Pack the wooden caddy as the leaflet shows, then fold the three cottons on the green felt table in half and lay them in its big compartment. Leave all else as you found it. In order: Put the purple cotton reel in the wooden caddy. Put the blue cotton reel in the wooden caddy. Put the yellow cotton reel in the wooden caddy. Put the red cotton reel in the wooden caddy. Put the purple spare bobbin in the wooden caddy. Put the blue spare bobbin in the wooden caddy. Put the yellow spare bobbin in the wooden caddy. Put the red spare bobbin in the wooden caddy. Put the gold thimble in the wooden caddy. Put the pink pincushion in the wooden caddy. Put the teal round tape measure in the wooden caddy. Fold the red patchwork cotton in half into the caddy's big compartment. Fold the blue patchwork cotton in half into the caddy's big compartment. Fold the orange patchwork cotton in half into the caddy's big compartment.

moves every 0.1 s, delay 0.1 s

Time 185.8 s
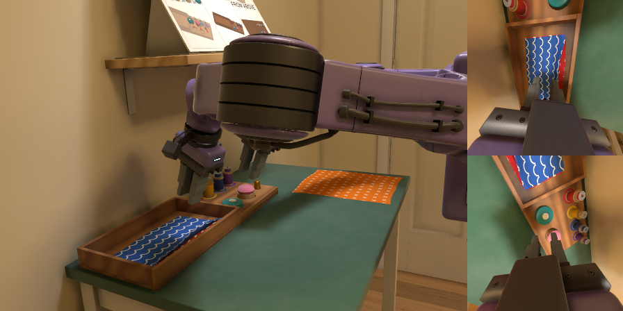C514 R505568474472593525431462561024e586521513 L473568438472593525569538438024e508508343

hold
hold
R505500503 L505500503
R510501507499499499500 L511501506499499499500
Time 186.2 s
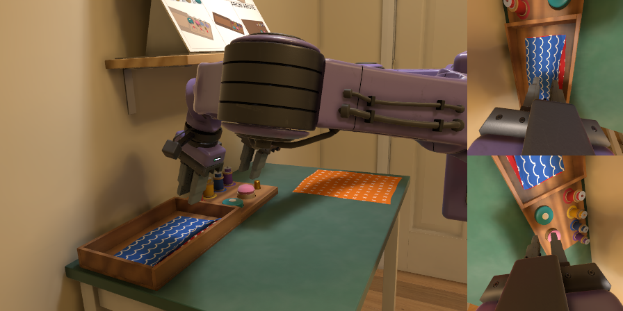C514 R505568474472593525431462561024e586521514 L473568438472593525569538438024e508508344

R517502513499499498500 L519502511499499498500
R523503517498498498503e520503520 L525502515498498498503
R529503521498498497500e525504523 L532503519498498497500
R535504525497497496500e531506526 L538503523497497497500
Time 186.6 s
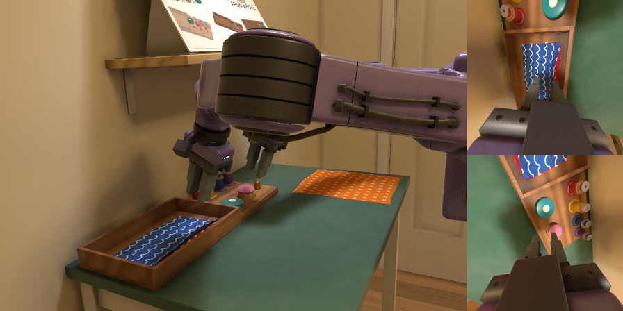C514 R512569479473594523429465561027e593521521 L480569443474594523571535439027e507506349

R539504528497497496500e537504527 L543504526497497496500
R541504530497497496500e541504527 L546504527497497496500
R542505531497497495500e543504525 L547505527497497496500
R543505531497497495503e545503522 L547505527497497495503
